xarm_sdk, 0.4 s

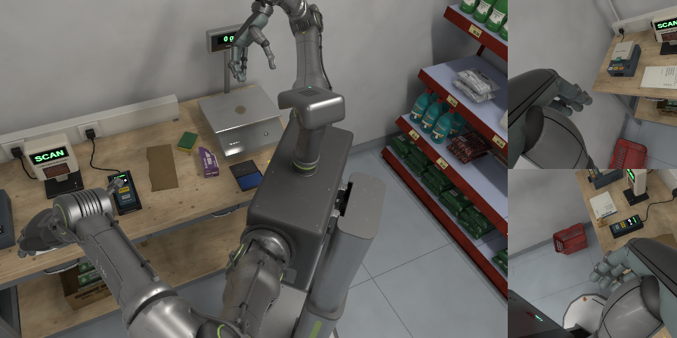R 284 -270 1505, -56 52 -65, 83 28 -49, 86, tips 18 4 148, 25 108 149, 5 107 149, -15 109 145, -32 111 128. L 443 406 1455, 0 0 -100, -100 0 0, 114, tips 18 13 147, 25 -124 148, 5 -124 149, -15 -125 145, -33 -123 122. Camera -30 691 2230, 19 -63 -76, -94 -35 5
right.set_servo_cartesian([283.6, -270.0, 1505.3, -142.8, -35.9, 84.6])
right.set_gripper_position(638)
right.move_thumb(18.1, 4.0, 148.4)
right.move_index(25.0, 107.5, 149.3)
right.move_middle(4.8, 107.4, 148.8)
right.move_ring(-14.8, 108.8, 144.7)
right.move_little(-32.5, 110.6, 128.2)
left.set_servo_cartesian([443.4, 405.8, 1455.2, 179.9, 0.0, -90.0])
left.set_gripper_position(850)
left.move_thumb(17.9, 12.6, 147.0)
left.move_index(25.1, -124.1, 148.4)
left.move_middle(4.8, -124.5, 149.1)
left.move_ring(-14.9, -125.2, 144.7)
left.move_little(-33.4, -122.9, 122.4)

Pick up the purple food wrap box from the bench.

right.set_servo_cartesian([290.6, -241.2, 1506.2, -117.1, -42.3, 68.6])
right.set_gripper_position(639)
right.move_thumb(18.2, 3.7, 148.3)
right.move_index(25.0, 107.2, 149.3)
right.move_middle(4.9, 107.6, 148.8)
right.move_ring(-14.8, 108.5, 144.7)
right.move_little(-32.4, 110.6, 128.2)
left.set_servo_cartesian([443.2, 405.9, 1455.2, 179.9, 0.0, -90.0])
